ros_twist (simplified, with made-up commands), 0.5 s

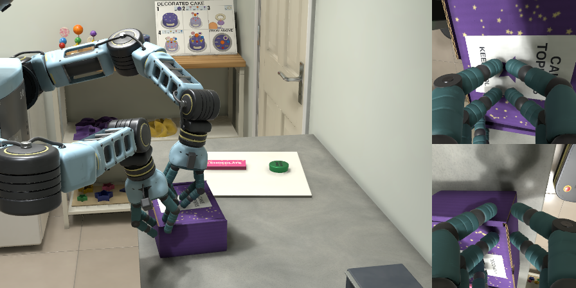R 424 -113 79, 22 20 -95, -97 -8 -24, 13, tips 19 -15 131, 19 15 131, -19 14 131, -19 -14 130. L 464 -9 90, -21 -2 -98, 97 12 -21, 2, tips 19 9 130, 19 -9 131, -19 -10 131, -19 9 130. Base. Camera 507 -1280 679, 3 94 -34, 100 -3 0

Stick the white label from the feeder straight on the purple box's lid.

right_twist: {linear: {x: 0.000, y: 0.000, z: 0.000}, angular: {x: 0.00, y: 0.00, z: 0.00}}
right_gripper: {position: 0.013}
right_thumb: {thumb_x: 0.000, thumb_y: 0.000, thumb_z: 0.000}
right_index: {index_x: 0.000, index_y: 0.000, index_z: 0.000}
right_middle: {middle_x: 0.000, middle_y: 0.000, middle_z: 0.000}
right_ring: {ring_x: 0.000, ring_y: -0.002, ring_z: 0.002}
left_twist: {linear: {x: -0.063, y: 0.019, z: -0.001}, angular: {x: -0.01, y: 0.13, z: 0.00}}
left_gripper: {position: 0.004}
left_thumb: {thumb_x: 0.000, thumb_y: 0.000, thumb_z: 0.000}
left_index: {index_x: 0.000, index_y: 0.000, index_z: 0.000}
left_middle: {middle_x: 0.000, middle_y: 0.000, middle_z: 0.000}
left_ring: {ring_x: 0.000, ring_y: 0.002, ring_z: 0.000}
cmd_vel: {linear: {x: 0.000, y: 0.000}, angular: {z: 0.000}}
